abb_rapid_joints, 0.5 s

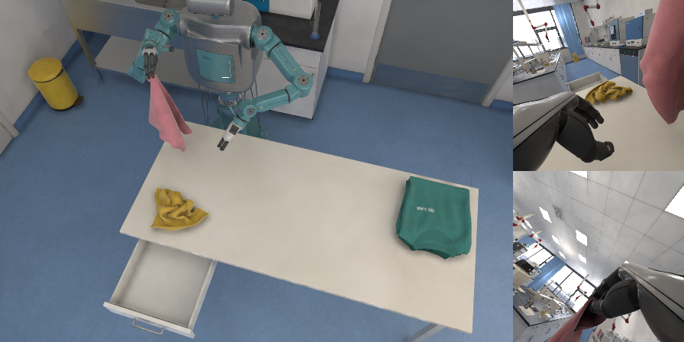R joints 72 16 -25 122 17 -75 30, 547 -88 1402, 83 31 -46, 44 16 89, 0, tips 16 40 125, 22 52 126, 4 49 126. L joints 71 57 -74 110 57 -48 67, 526 169 1004, 0 -46 -89, -100 3 -1, 37, tips 15 -22 124, 21 -73 125, 4 -74 125. Torso joints 349. Base. Camera 1597 725 2678, -49 -18 -85, -30 95 -3
T_ROB_R: MoveAbsJ [71.9,16.4,-24.8,121.5,16.9,-75.3,29.8], vmax, fine, tool0;
T_ROB_R: g_MoveTo 0.0;
T_ROB_R: Set_thumb [16.4,40.4,125.2];
T_ROB_R: Set_index [22.1,51.8,125.9];
T_ROB_R: Set_middle [3.7,48.7,126.1];
T_ROB_L: MoveAbsJ [70.7,56.7,-74.1,110.5,57.4,-47.7,66.8], vmax, fine, tool0;
T_ROB_L: g_MoveTo 36.9;
T_ROB_L: Set_thumb [14.9,-21.8,124.2];
T_ROB_L: Set_index [20.7,-73.3,125.4];
T_ROB_L: Set_middle [4.2,-74.0,125.2];
Set_torso [349.1];
Set_base [0.0,0.0,0.0];

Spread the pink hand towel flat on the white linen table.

T_ROB_R: MoveAbsJ [71.9,16.4,-24.8,121.5,16.8,-75.3,29.8], vmax, fine, tool0;
T_ROB_R: Set_thumb [19.3,78.1,104.7];
T_ROB_R: Set_index [18.1,27.1,112.9];
T_ROB_R: Set_middle [5.7,35.3,117.6];
T_ROB_L: MoveAbsJ [59.2,56.5,-71.1,110.3,56.6,-28.5,73.7], vmax, fine, tool0;
T_ROB_L: g_MoveTo 40.1;
T_ROB_L: Set_thumb [14.7,-19.2,124.5];
T_ROB_L: Set_index [20.6,-74.6,125.5];
T_ROB_L: Set_middle [4.2,-74.6,125.4];
Set_base [0.0,0.1,0.0];
